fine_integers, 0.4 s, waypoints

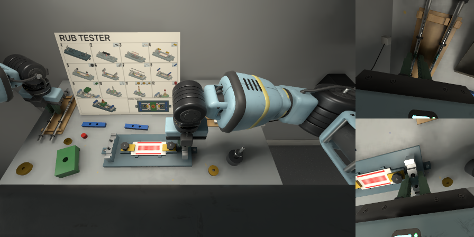R 377 -23 63, 1 0 -100, 1 -100 0, 18. L 540 508 25, 0 25 -97, 1 -97 -25, 16. Base. Head 0 56. Camera 169 0 515, 56 0 -83, 0 -100 0
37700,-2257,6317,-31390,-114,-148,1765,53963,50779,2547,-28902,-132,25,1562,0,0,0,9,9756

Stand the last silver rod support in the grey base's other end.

37677,-2264,4186,-31386,-111,-157,942,53947,50784,2544,-28904,-131,27,1562,-5,10,0,-4,9753
